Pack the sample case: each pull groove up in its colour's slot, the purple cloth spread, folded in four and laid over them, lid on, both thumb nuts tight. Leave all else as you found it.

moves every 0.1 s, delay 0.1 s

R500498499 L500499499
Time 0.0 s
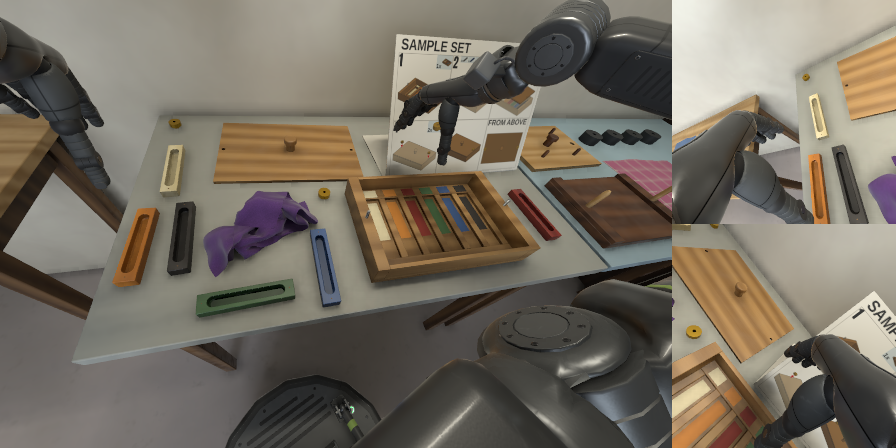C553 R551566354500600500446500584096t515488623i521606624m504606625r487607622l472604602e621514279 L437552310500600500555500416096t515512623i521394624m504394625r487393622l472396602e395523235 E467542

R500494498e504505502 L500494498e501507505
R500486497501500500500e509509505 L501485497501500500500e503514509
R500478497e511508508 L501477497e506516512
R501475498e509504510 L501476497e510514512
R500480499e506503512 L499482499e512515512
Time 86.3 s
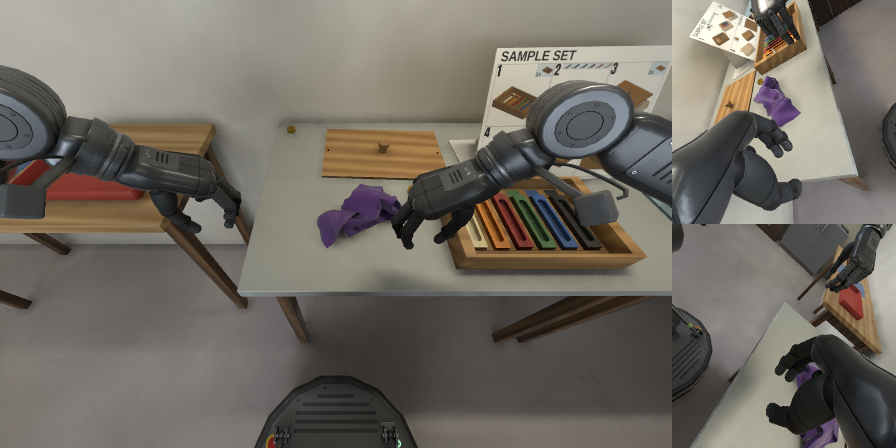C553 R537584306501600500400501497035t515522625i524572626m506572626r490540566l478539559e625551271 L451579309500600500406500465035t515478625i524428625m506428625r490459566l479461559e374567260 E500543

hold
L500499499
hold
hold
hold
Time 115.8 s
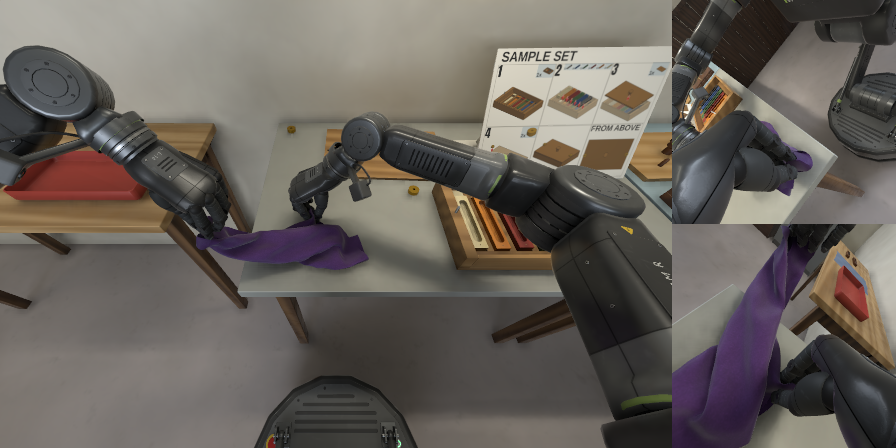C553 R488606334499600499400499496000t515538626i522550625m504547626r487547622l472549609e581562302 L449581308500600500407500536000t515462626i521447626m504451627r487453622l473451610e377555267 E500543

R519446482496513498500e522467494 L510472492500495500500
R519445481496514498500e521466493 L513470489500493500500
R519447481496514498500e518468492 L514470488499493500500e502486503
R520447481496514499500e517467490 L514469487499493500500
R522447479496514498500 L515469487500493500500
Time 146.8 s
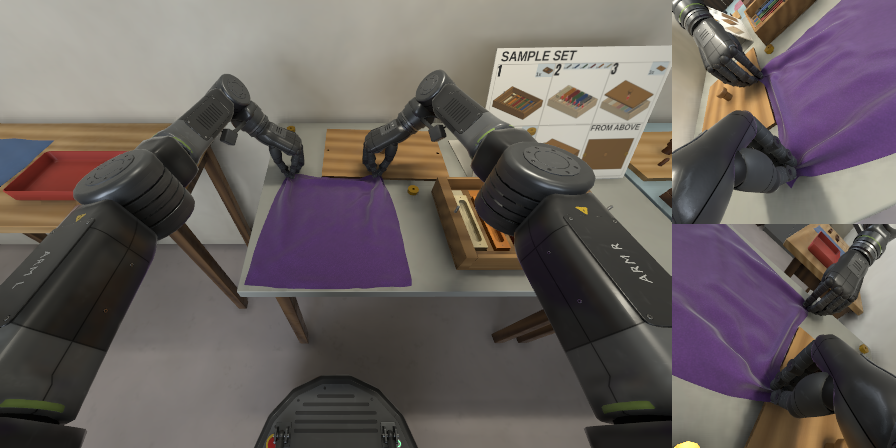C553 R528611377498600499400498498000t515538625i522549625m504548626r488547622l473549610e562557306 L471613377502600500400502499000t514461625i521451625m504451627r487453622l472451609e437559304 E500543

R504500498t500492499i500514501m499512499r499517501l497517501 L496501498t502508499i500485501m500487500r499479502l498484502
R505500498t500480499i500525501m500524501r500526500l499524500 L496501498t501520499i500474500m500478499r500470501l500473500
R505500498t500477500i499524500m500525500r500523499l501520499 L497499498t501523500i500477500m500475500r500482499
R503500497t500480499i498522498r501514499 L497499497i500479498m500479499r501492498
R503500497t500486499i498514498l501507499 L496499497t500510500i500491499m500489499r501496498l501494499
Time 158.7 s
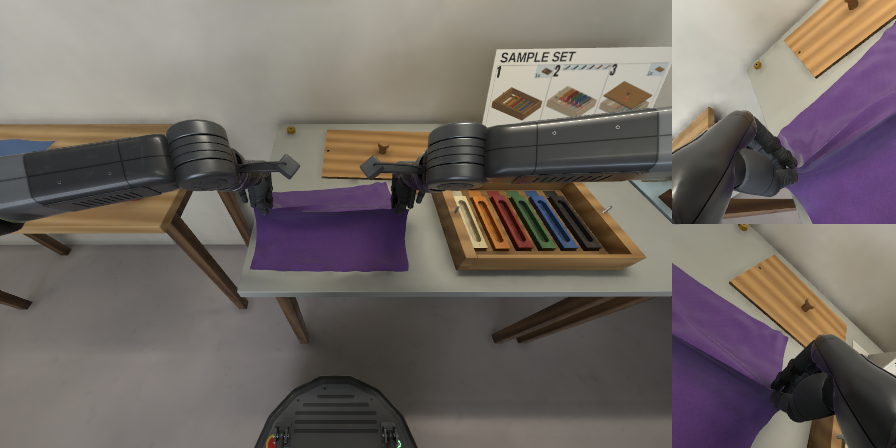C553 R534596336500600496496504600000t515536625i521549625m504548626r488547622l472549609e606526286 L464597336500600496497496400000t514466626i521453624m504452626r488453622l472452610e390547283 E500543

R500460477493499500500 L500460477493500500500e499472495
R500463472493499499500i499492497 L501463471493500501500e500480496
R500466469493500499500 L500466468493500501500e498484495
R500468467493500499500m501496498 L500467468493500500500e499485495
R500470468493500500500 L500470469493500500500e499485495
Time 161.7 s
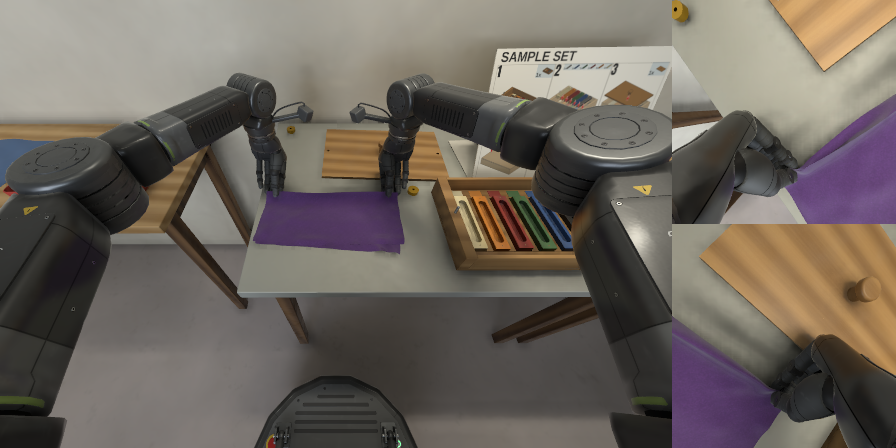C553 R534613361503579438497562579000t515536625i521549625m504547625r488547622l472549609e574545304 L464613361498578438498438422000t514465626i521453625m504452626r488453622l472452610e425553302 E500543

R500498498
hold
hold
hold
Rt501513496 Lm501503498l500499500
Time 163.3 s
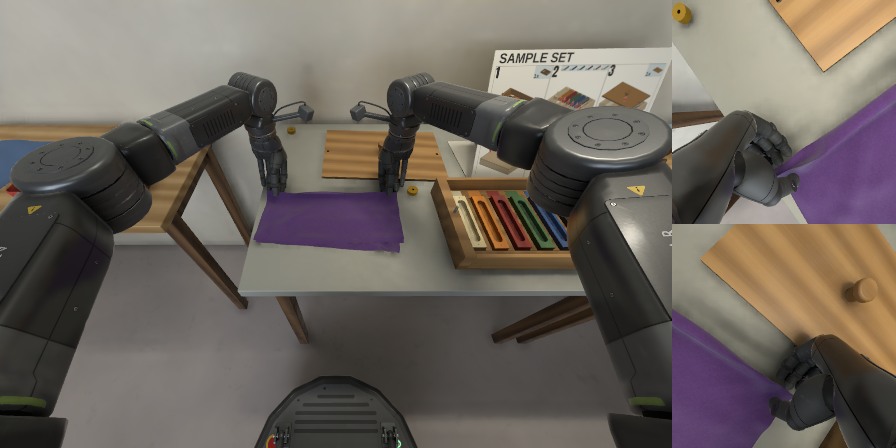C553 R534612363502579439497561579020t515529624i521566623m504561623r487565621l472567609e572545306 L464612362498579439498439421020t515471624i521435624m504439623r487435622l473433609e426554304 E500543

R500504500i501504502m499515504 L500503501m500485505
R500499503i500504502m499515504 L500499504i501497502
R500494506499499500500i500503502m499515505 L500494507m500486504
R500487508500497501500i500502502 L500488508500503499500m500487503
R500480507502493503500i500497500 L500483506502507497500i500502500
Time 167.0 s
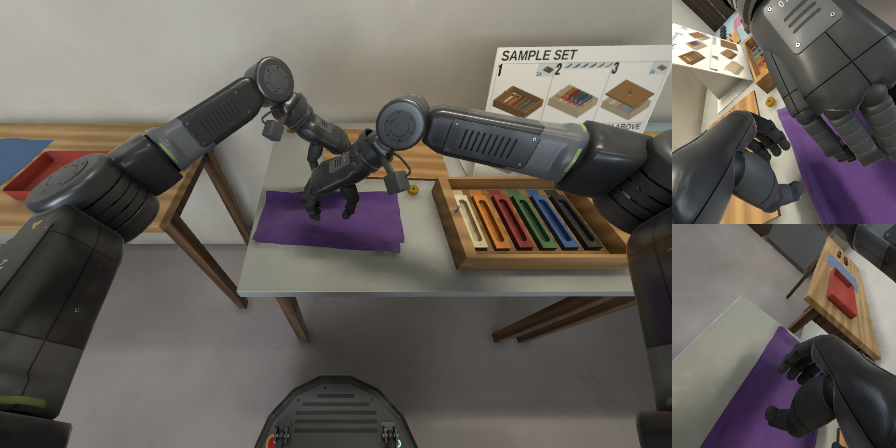C554 R499598329498600500400498500051t515514624i521580625m504580626r487581621l472583609e593548298 L498598357501600500400501500051t515486625i521420625m504420625r487422622l473419609e425560302 E500543

R498511497500501500500r500502500 L499511496
R498511497l500501500 L499511496500501500500
R498512497500501500500 L500512495
R498512497501501500500 L500512496500501500500
R498513497501502500500 L499513496
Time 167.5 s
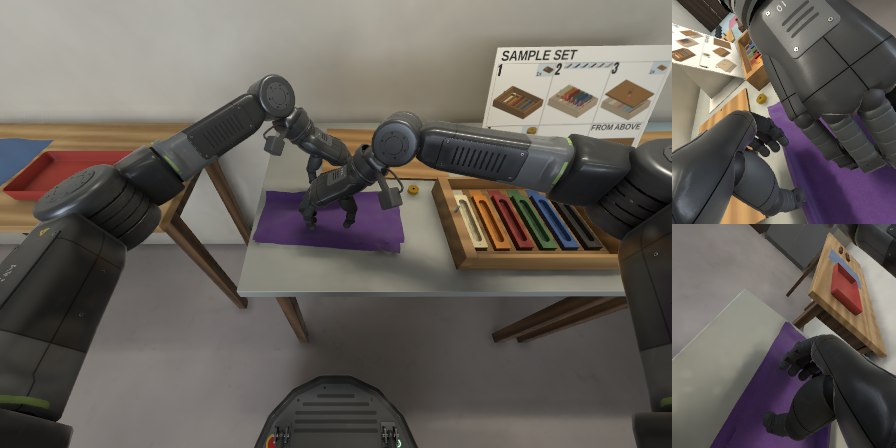C554 R498604328498600500400498502056t515512624i521582625m504582625r487583621l472585609e593550298 L498604356501600500400501502056t515489625i521418625m504418625r487417622l473416609e424563301 E500543

R499516497 L499516497501501500500
R499518498e498507501 L499518498
R500516499 L500516499e502505499
R500511499500500500500 L500511499
R500505498 L500505498
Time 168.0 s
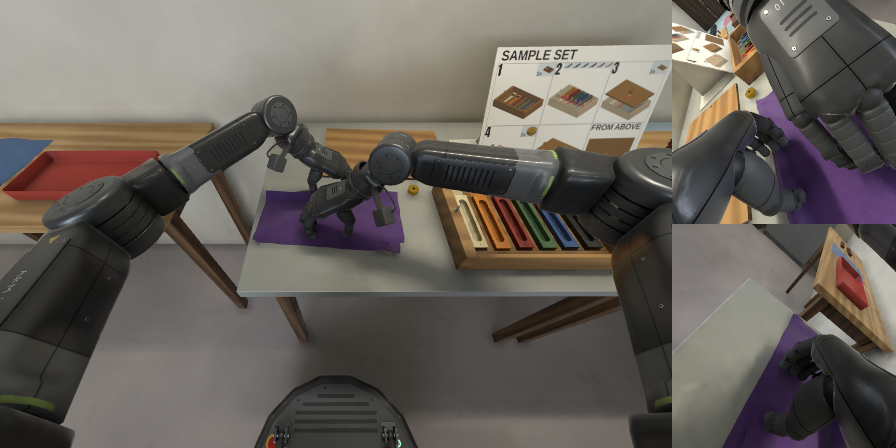C554 R498612328499600500400499503056t515512624i521582625m504582625r487583621l472585609e593553298 L498612355501600500400501503056t515489625i521418625m504418625r487417622l473416609e424567300 E500543

L500502498
R500501499
Rt501500500
hold
Rt501505500i500495500m500495500r500495500l500495500 Lt501494500i500505500m500505500r500505500l500506500
R500501499
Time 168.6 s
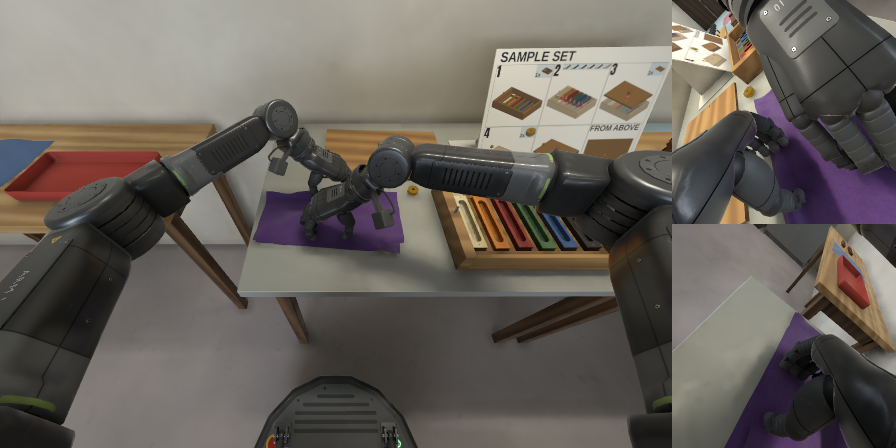C553 R497613328499600500400499503055t514512624i521581625m504581625r487582621l472584609e592554299 L498613356501600500400501503055t514489624i521419625m504419625r487418622l473417609e424567301 E500543

R500502499i500495500m500495500r500495500l500496500 L500501499i500505500m500505500r500505500l500505500
Rt501505500i500495500m500495500r500495500l500496500 Lt500495500i500505500m500505500r500505500l500505500
Ri500495500m500495500r500495500l500496500 L500502499i500505500m500505500r500505500l500506500
Ri500495500m500495500r500495500l500496500 Lt500495500i500505500m500505500r500505500l500505500
Rt500505500i500495500m500495500r500495500l500496500 Li500505500m500505500r500505500l500505500
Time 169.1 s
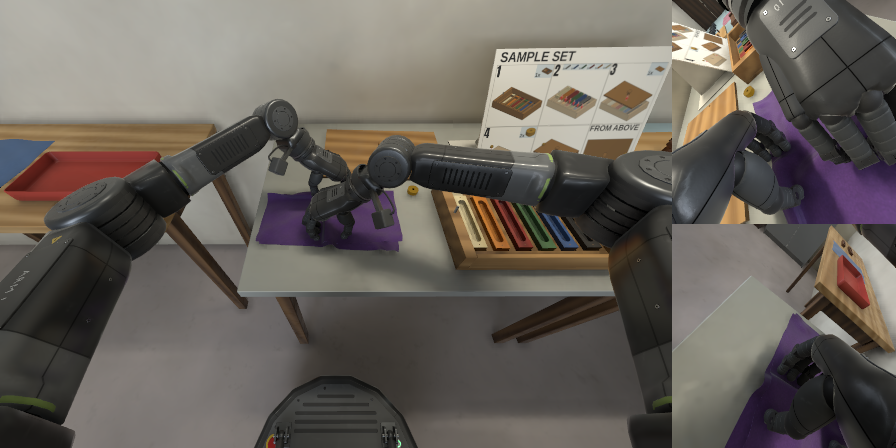C553 R498613328499600500400499503044t515515624i521574625m504574625r487574621l472577609e592554299 L498613356501600501400501503043t515485625i521427625m504426625r487426622l472426609e424567301 E500543

Rt500505500i500495500m500495500r500495500l500495500 Lt501495500i500505500m500505500r500505500l500505500
Rt500505500i500495500m500495500r500495500l500495500 Lt501494500i500505500m500505500r500505500l500505500
Rt501505500i500495500m500495500r500495500l500495500 Lt500494500i500505500m500505500r500505500l500505500
Rt501505500i500495500m500494500r500495500l500495500 Lt500493500i500505500m500506500r500505500l500505500
Rt501506500i500495500m500494500r500495500l500495500 Lt500493500i500505500m500506500r500505500l500505500
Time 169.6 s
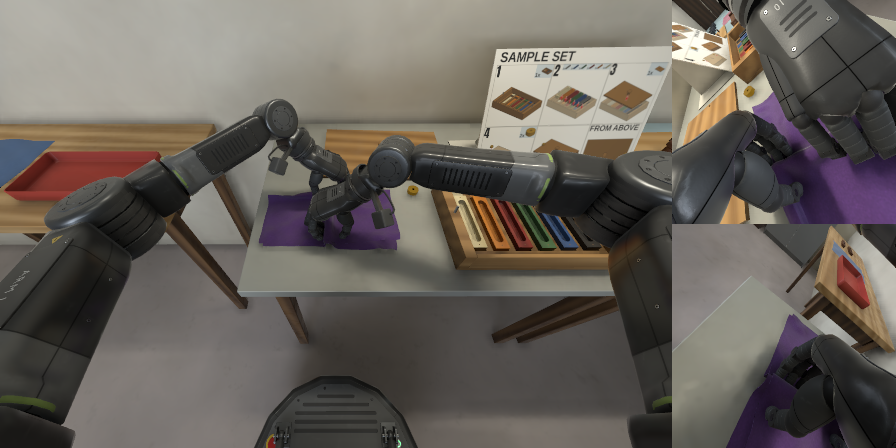C553 R497613328499600500400499503032t515519624i521566625m504565626r487565622l472568609e592554299 L498613356501600501400501503031t515481625i521435626m504435626r487435622l472435609e424567301 E500543

Ri500495500m500494500r500495500l501494500 L501502499t500493500i500506500m500506500r500505500l500505500
Rt500506500i500495500m500494500r500495500l501494500 Lt501492500i500506500m500506500r500505500l500505500
Rt500506500i500495500m500494500r500495500l500494500 Lt501492500i500506500m500506500r500505500l500505500
Rt500506500i500494500m500494500r500495500l500495500 Lt501491500i500506500m500506500r500506500l500505500
R499502499t500507500i500494500m500494500r500495500l500494500 Lt500491499i500506499m500506499r500506500l500505500
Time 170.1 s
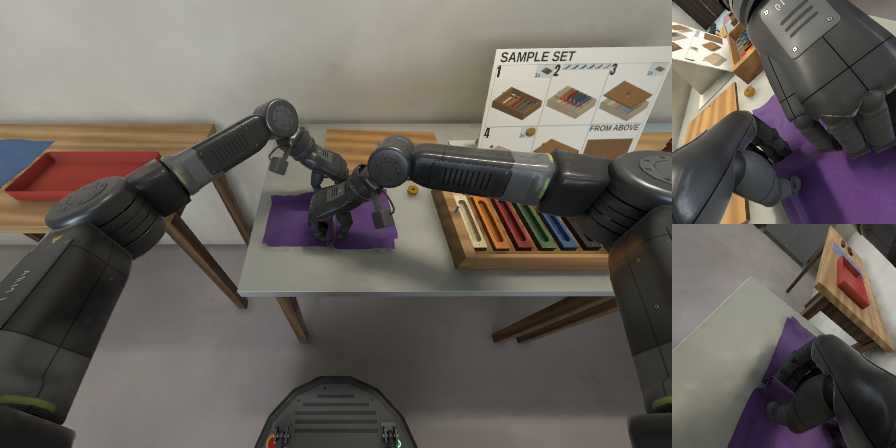C553 R497613328499600500400499503018t514524625i521558626m503556626r487557622l472559609e592554299 L498613356501600501400501503014t515473625i521444626m504445626r487443622l472443609e424567301 E500543

Rt501507500i500494500m500494500r500495500l500494500 Lt500491499i500507499m500506499r500506500l500505500
Rt501508499i500494499m501493499r500495500l500494500 Lt500492499m500506499r500506500l501505500
Rt501509499i500493499m501494499r500495500l500494500 Lt500493499i500505499m500505500r500506500l501505500
Rt500508500i500494499r500495500 Lt501497499i500501500m500501500
Rt500505500i500494498 L500502499t501492498i500504499m500502499
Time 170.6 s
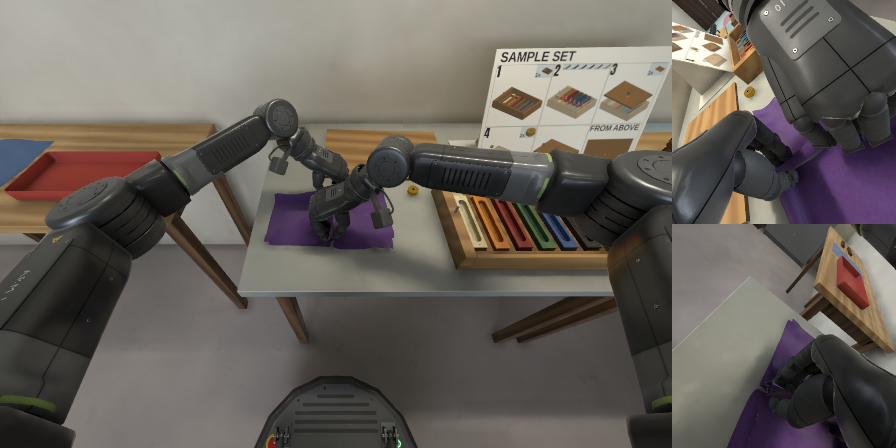C553 R497613328499600501400499503005t515530625i522552626m504549626r487549622l472550610e592554299 L498613356501600501400501503002t515467625i521449626m504451626r487452622l473450609e424567301 E500543

R501503498t501508498i499495498m500496498 Lt501487496i499506497m500503498
Rt501513496i499493497m500495497 Lt501485496i499507497
R501503498t501516495i499491497m500494497
hold
hold
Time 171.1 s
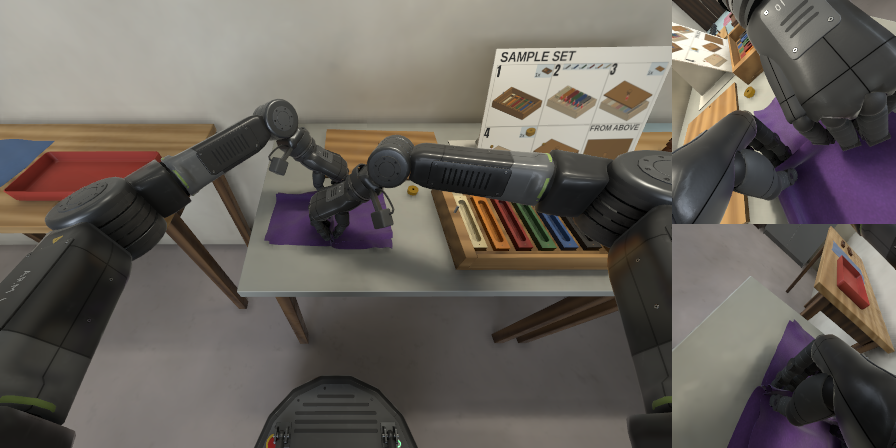C553 R497613328499600501400499503000t515533625i522549625m503549626r487547622l472549610e592554299 L498613356501600500400501503000t514465624i521449626m504450625r487453622l473451609e424568301 E500543

hold
R501492498 L500492499
R501481498 L500481499
R500468499 L500467500
R500460498 L499458499
R500455499e500478500 L499453499
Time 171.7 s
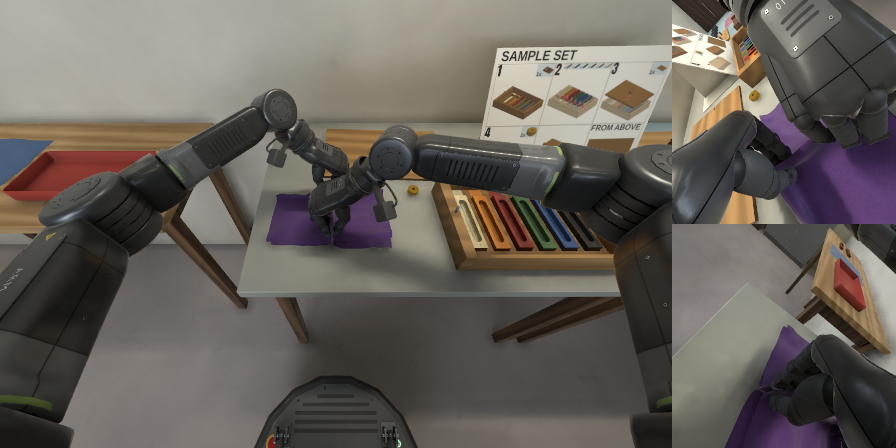C554 R497605327499600500400499503000t515533625i522548625m503548626r487547622l472549610e593550298 L498605356501600500400501503000t514464625i521449626m504450626r487453622l473451609e424563301 E500543

R500454499e499477500 L500453498e503475504
R499454499e497478499 L500454499e504473504
R499454499e497479499 L500453499
R500454499e496479499 L500453499
R500454499e495480499 L500453499
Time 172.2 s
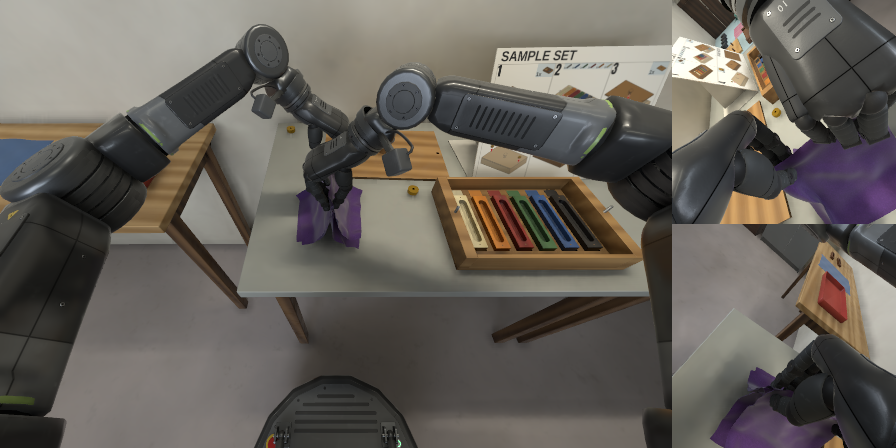C554 R497582327499600500400499503000t515533625i522548625m503548626r487547622l472549610e593538297 L498582355501600501400501503000t514464625i521449626m504450626r487453622l473451609e425550302 E500543

R497454497e493479499 L497453496
R493457493e490480500 L492457492
R485463486500499499500e485478501 L482463485
R477471479 L474474478499499501500
R469481473500498499500 L467483473499498501500
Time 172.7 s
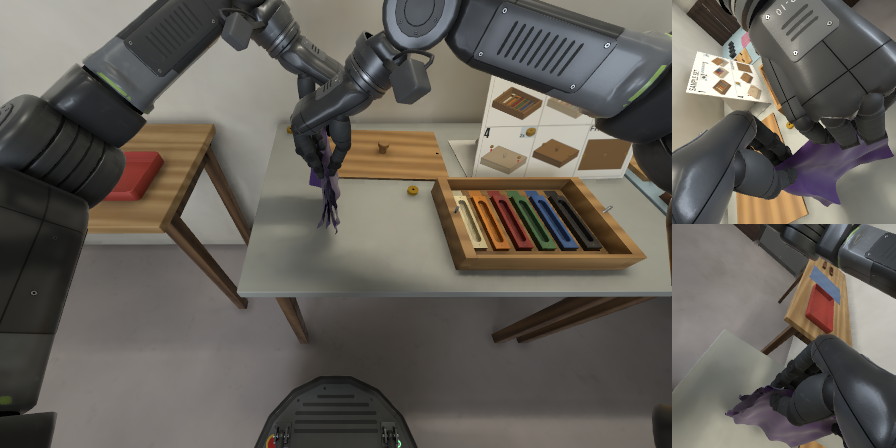C553 R493562324499600500400499502000t515533625i522548625m503548626r487547622l472549610e587528297 L494562352501600501400501503000t514464625i521449626m504450626r487453622l473451609e420541301 E500543

R466489470500498500500 L465490471
R466494469499498500500 L464493470500498501500
R468494471499498500500 L467495472
R480496480e483491502 L479496481
R492498491 L492499492
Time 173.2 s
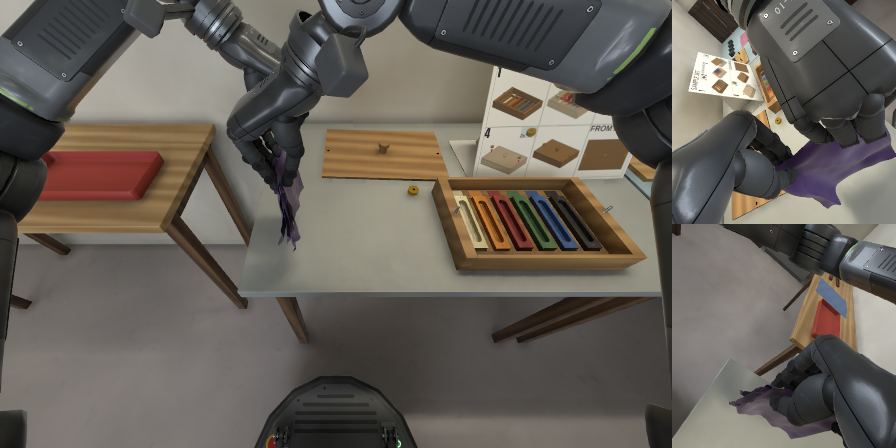C553 R478557310500600499400500499000t515533625i522548625m503548626r487547622l472549610e577522299 L477557338500600501400500499000t514464625i521449626m504450626r487453622l473451609e403542293 E500543

R501499499500500500500 L501499498499500500500
hold
hold
hold
B500498500
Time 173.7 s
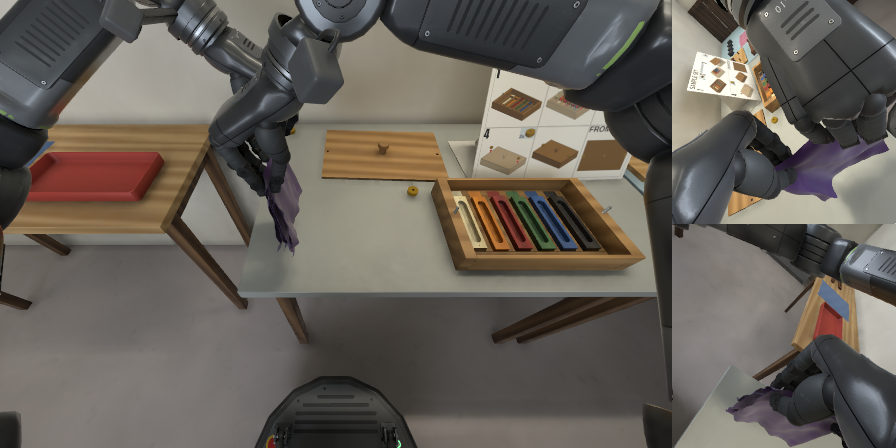C553 R477558310500600499400500499000t515533625i522548625m503548626r487547622l472549610e576522299 L477558338500600500400500499000t514464625i521449626m504450626r487453622l473451609e403543293 E500543

B501491500
B502481500
B503471500
B504462499
B505453499
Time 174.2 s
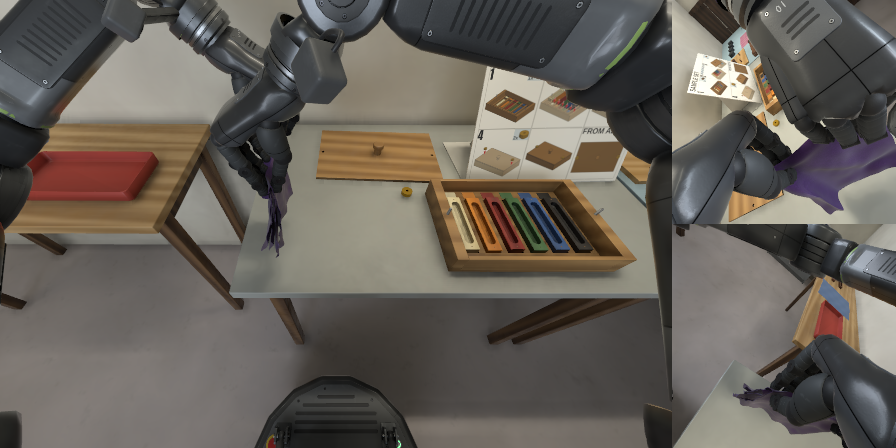C553 R478558310501600499400501499000t515533625i522548625m503548626r487547622l472549610e578522299 L477558338500600500400500499000t514464625i521449626m504450626r487453622l473451609e405543293 E500543

R501499498 B506445499
B507439500
B507435499
B507432499
B508430499
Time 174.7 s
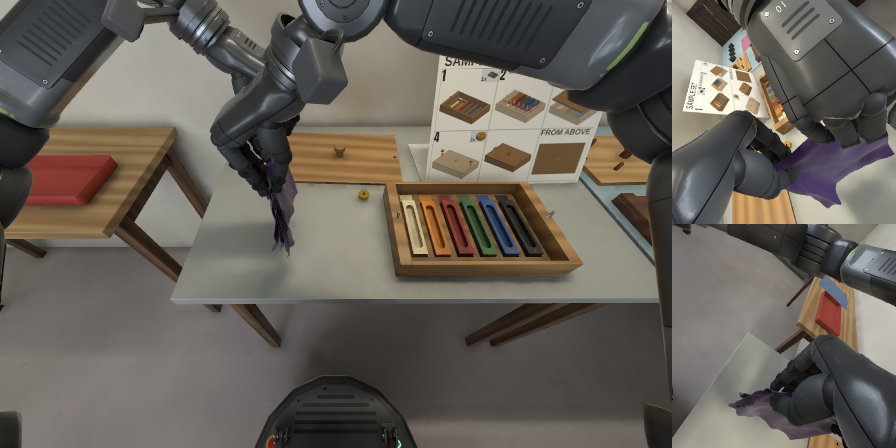C553 R477558310500600499400500499000t515533625i522548625m503548626r487547622l472549610e581522299 L477558338500600500400500499000t514464625i521449626m504450626r487453622l473451609e407543293 E500543

B508428499
L501499500 B508429499
B507432499
B507437499
B506441500
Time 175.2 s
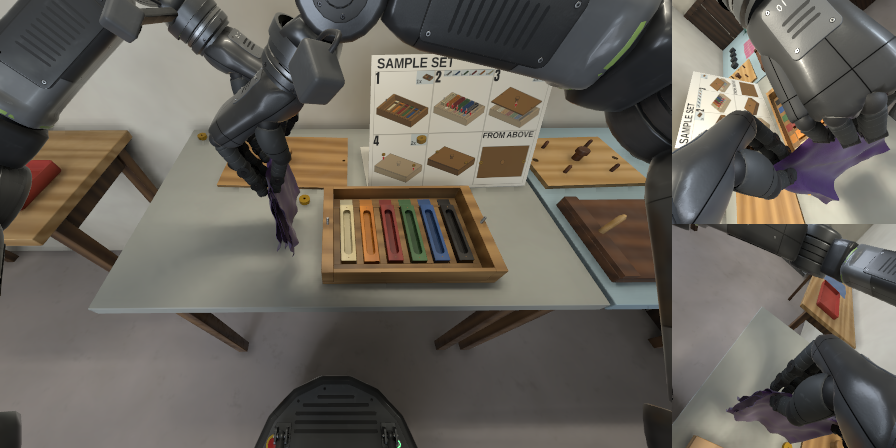C553 R477558310500600499400500499000t515533625i522548625m503548626r487547622l472549610e576522299 L476558338500600500400500499000t514464625i521449626m504450626r487453622l473451609e402543293 E500543

B506449500
B505456500
B504466499
B502475499
B501485500
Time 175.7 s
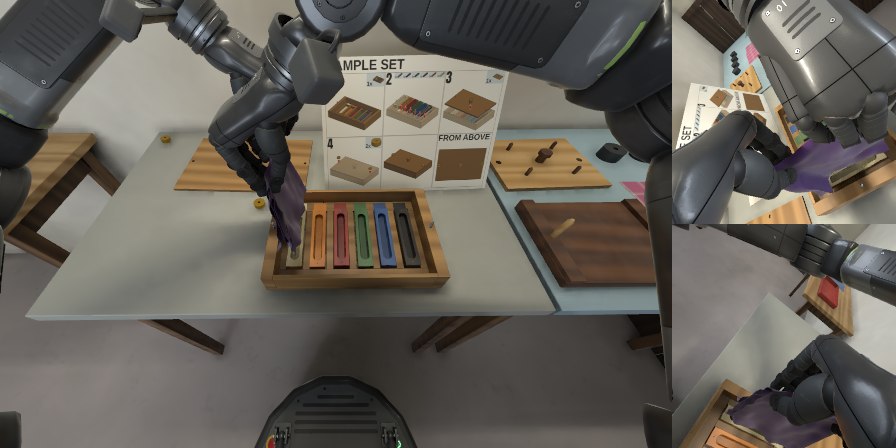C553 R477558310500600499400500499000t515533625i522548625m503548626r487548622l472549610e577522299 L476558338500600500400500499000t514464625i521449626m504450626r487453622l473451609e403543293 E500543

hold
hold
hold
hold
hold
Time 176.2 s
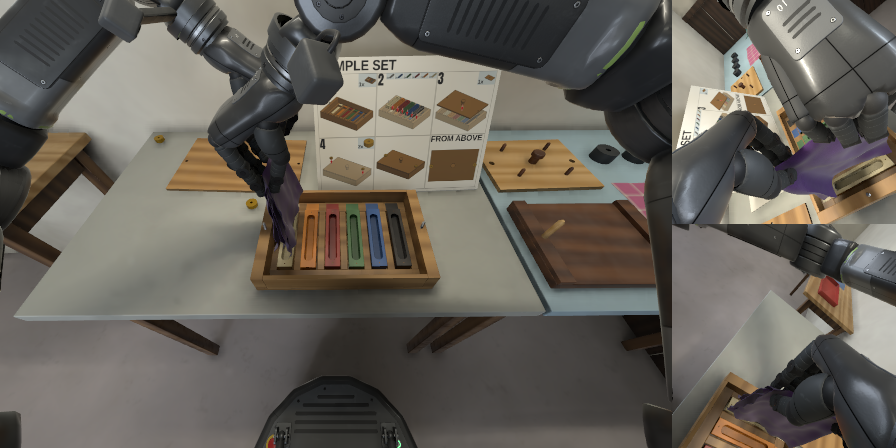C553 R477558310500600499400500499000t515533625i522548625m503548626r487548622l472549610e577522299 L477558338500600500400500499000t514464625i521449626m504450626r487453622l473451609e403543293 E500543

hold
hold
hold
hold
hold
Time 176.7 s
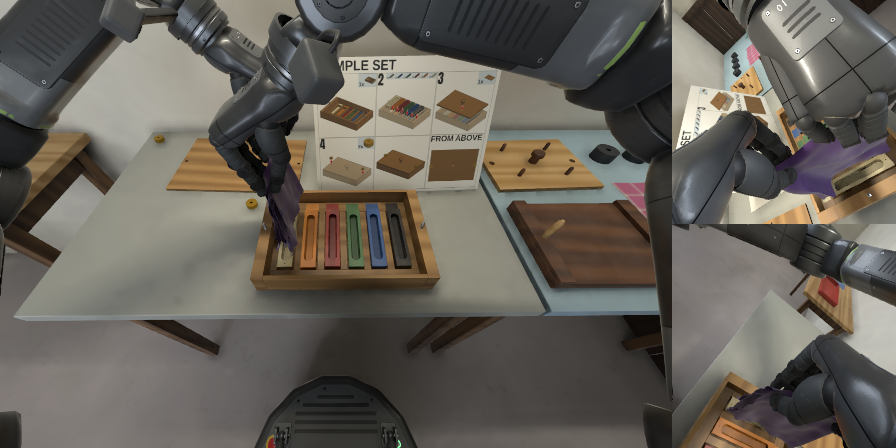C553 R477558310500600499400500499000t515533625i522548625m503548626r487548622l472549610e577522299 L477558338500600500400500499000t514464625i521449626m504450626r487453622l473451609e403543293 E500543

hold
hold
hold
hold
hold
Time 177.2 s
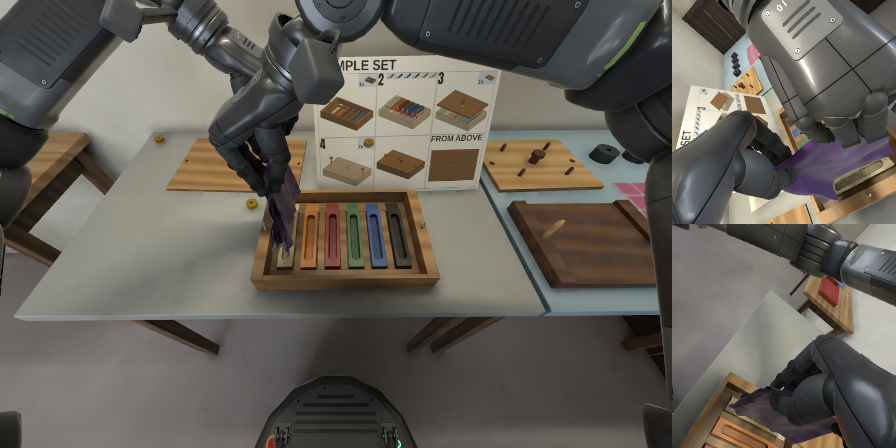C553 R477558310500600499400500499000t515533625i522548625m503548626r487548622l472549610e576522299 L477558338500600500400500499000t514464625i521449626m504450626r487453622l473451609e403543293 E500543

hold
hold
hold
hold
hold
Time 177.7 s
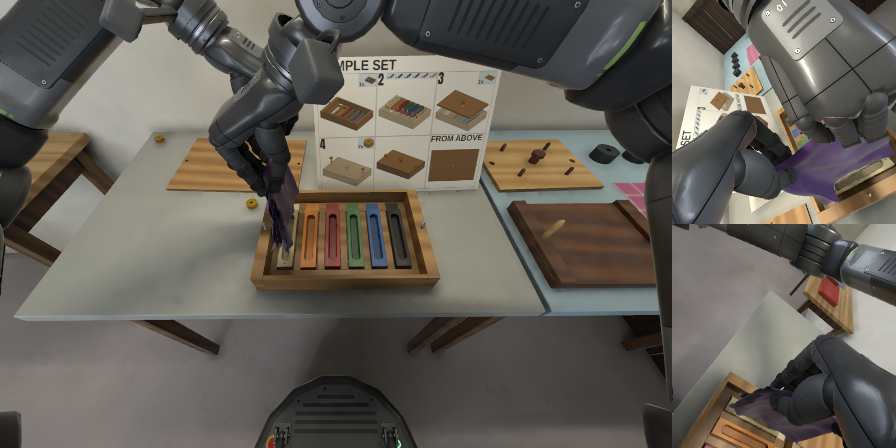C553 R477558310500600499400500499000t515533625i522548625m503548626r487548622l472549610e577522299 L477558338500600500400500499000t514464625i521449626m504450626r487453622l473451609e403543293 E500543

hold
hold
hold
hold
hold
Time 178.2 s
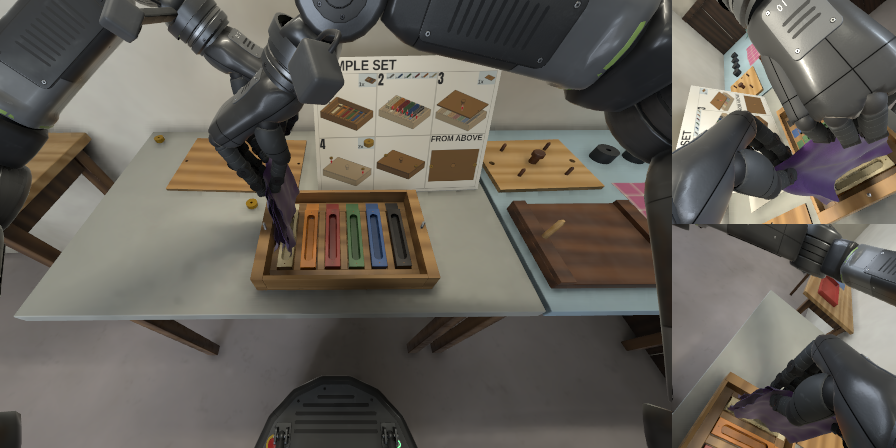C553 R477558310500600499400500499000t515533625i522548625m503548626r487548622l472549610e577522299 L477558338500600500400500499000t514464625i521449626m504450626r487453622l473451609e403543293 E500543

hold
hold
hold
hold
hold
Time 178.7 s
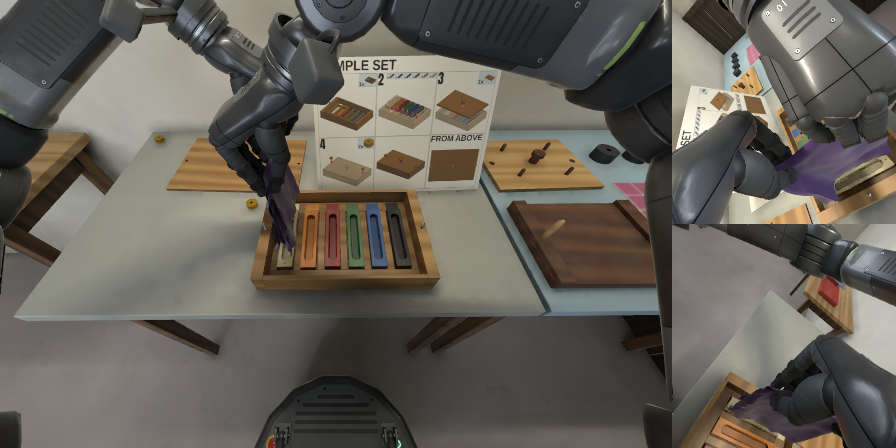C553 R477558310500600499400500499000t515533625i522548625m503548626r487548622l472549610e577522299 L477558338500600500400500499000t514464625i521449626m504450626r487453622l473451609e403543293 E500543

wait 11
R502515500 L502515500
R504530501 L504530500500499501500
R511540502500500503500 L511540501500499503500
R519538501501499505500e528526499 L519538501500499505500
R530535500501499508500e540529493 L530535500500500507500
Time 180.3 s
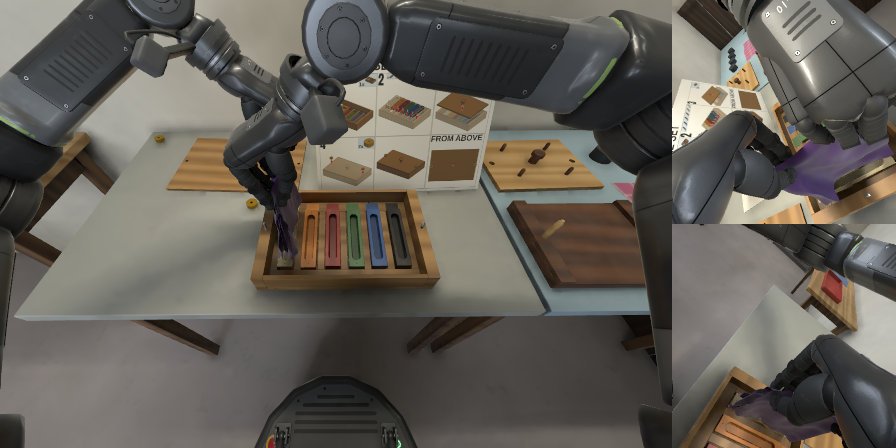C553 R479567310499600499400499499000t515533625i522548625m503548626r487547622l472549610e580528300 L478567338499600500400499498000t514464625i521449626m504450626r487453622l473451609e403548293 E500543

R537533499500500509500e546532488 L536533499501500508500
R539532499500500510500e549536483 L539531499501500509500
R538532499500500509500 L539532499500500510500
R537531500500500509500 L538530499500500510500
R537531499499500510500 L536530499500500510500e539501513
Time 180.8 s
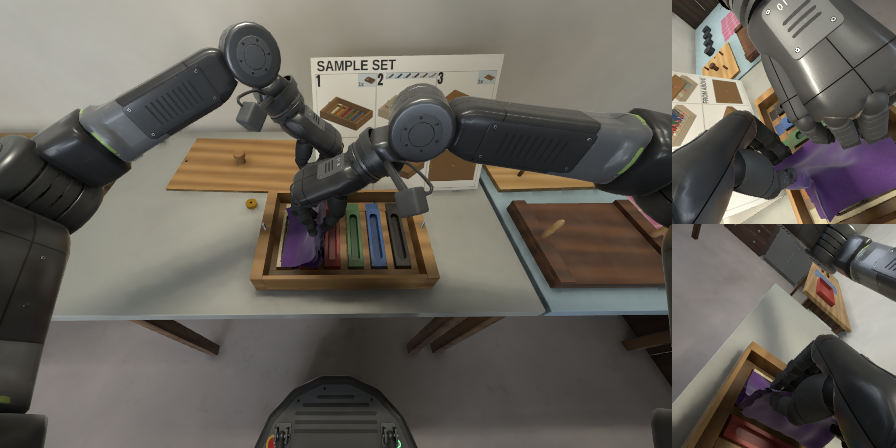C553 R496586311483599500401483498000t515533625i522548625m503548626r487547622l472549610e605547292 L496586339483598499402483499000t514464625i521449626m504450626r487453622l473451609e419551301 E500543

R534527499499500510500 L533526499501500509500
R530523499500500509500 L530522500501500509500
R526518500500500508500 L527518499501500509500
R523516499500500508500 L523516499500500509500
R522515500500500509500e518517475 L522514499500500508500
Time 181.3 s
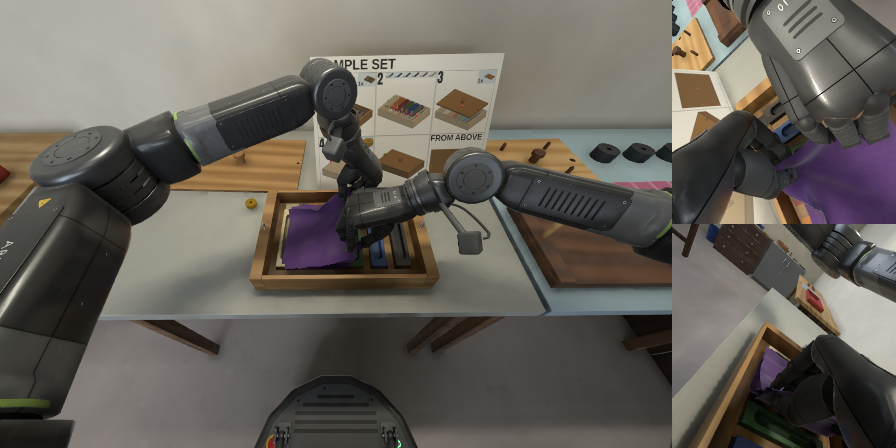C553 R510597311469595499405469498000t515533625i522548625m503548626r487547622l472549610e617559280 L509597339468595499405468498000t514464625i521449626m504450626r487453622l473451609e434551305 E500543

R522515500500500509500 L522514499500500508500
R522515500500500509500 L522514499501500508500
R521514499500500508500 L520514499501500508500
R514509499500500505500 L513509499501500505500
hold
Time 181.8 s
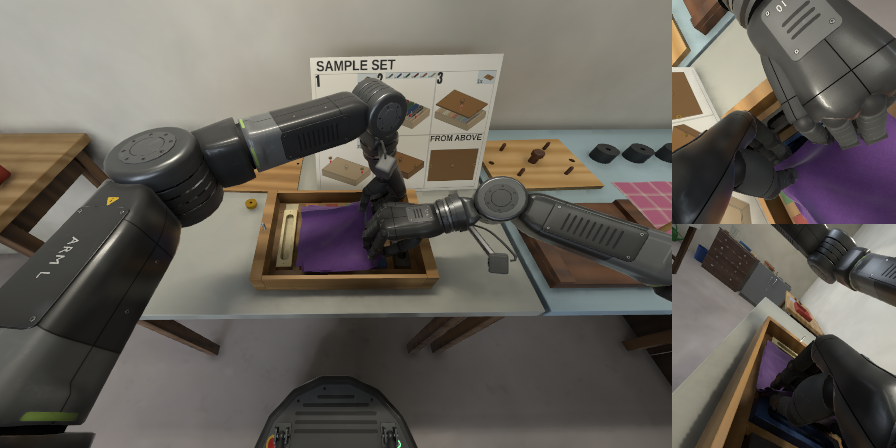C553 R520605311454589499411454499000t515533625i522548625m503548626r487547622l472549610e625568268 L520605339455589499411454498000t514464625i521449626m504450626r487453622l473451609e452552305 E500543

Rt501514496 L499499500500500500500
hold
hold
hold
Rt501513496i498495498m501497498r500501500l500501500 Lt502489496i500506498m501503498r500499500l499499500
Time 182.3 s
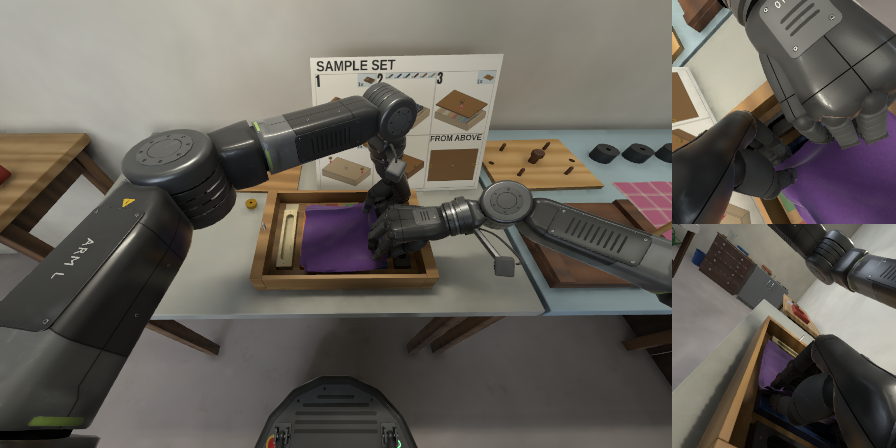C553 R522606312453588499412453499000t515533625i522548625m503549626r487547622l472549610e625568267 L521606339453588499412453498000t514464625i521449626m504450626r487453622l473451609e455552305 E500543

Rt501506498i499504500m501504499r500508500l499507500 Lt501496498i500499499m500496499r500492500l498493501
Rt500499500i499508500m500512500r499517502l499513500 Lt501504500i500488501m500489500r500487501l499487501
Rt500496500i500515500m500513500r500512500l500514500 Lt500507500i500487500m500487500r500485500l500485500
Rt500494500i500515500m500511500r501508499 Lt500508501i500489500r500489499l501492499
Rt500493501i500510500r501504499l501506500 Lt500504500i500496499l500496499
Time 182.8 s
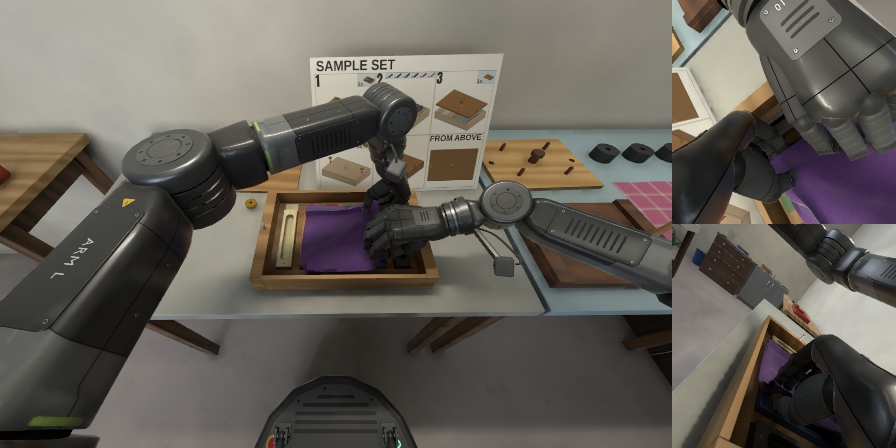C553 R522606311453588499412453499014t515533624i521562625m504562625r487562622l472564610e625568267 L521606339453588499412453499018t515469624i521437626m504437625r487437622l472436609e455552305 E500543

Rt500493501i500503500 Li500499500r500498500l500496500
Rt500493501 L499499499
Rt500493501
Rt500493501 Ll500499500
Rt500493501
Rt500492502 Ll500501500
R500498499 L501496499
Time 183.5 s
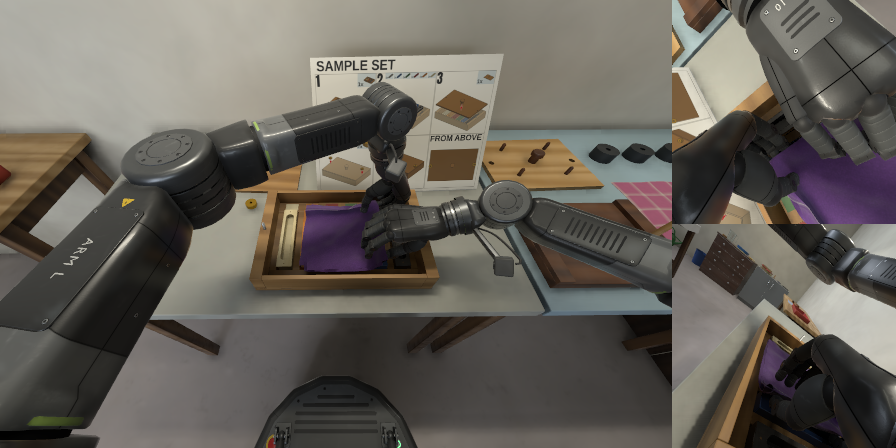C553 R522606312453588499412453499019t515531623i521565625m504565625r488565622l472567610e625568267 L521606339453588499412453498020t515471624i521436626m504436625r487435622l472432609e455552305 E500543

R503495499 L505489500
R505489499500500498500 L508478500500500496500
R507482499500500496500t500495501 L509468499501500491500e496486501
R506475499500500493500t500501500 L502462499501500487500
R505472500500500492500t500505499 L490462499500500484500
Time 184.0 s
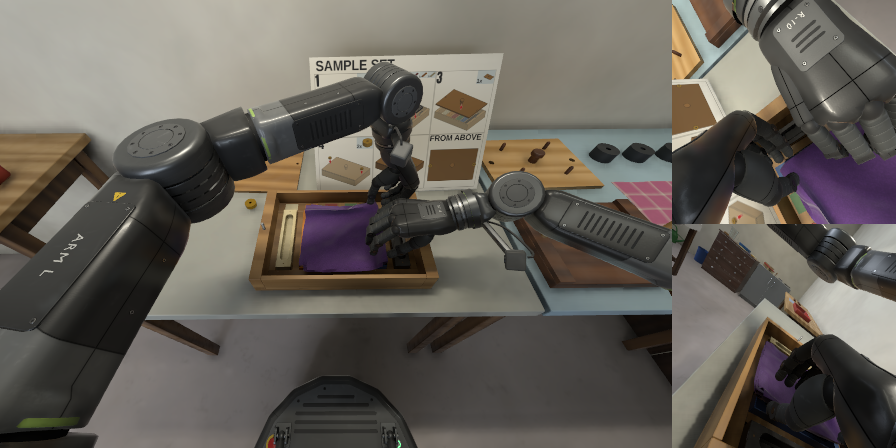C553 R524601311456590499410456499026t515524625i521565625m504565625r488565622l472567610e626566266 L525597339459591500409459498020t515471624i521436626m504435625r487435622l473433609e455549305 E500543

R504471499500500490500 L477467499500500482500
R502474499500500489500e497478509 L466474499500500480500
R499478499500500488500 L458482499500500482500
R498481500500500487500t500501500 L450487499500500487500
R498484499500500486500 L445493498499500492500e446510486
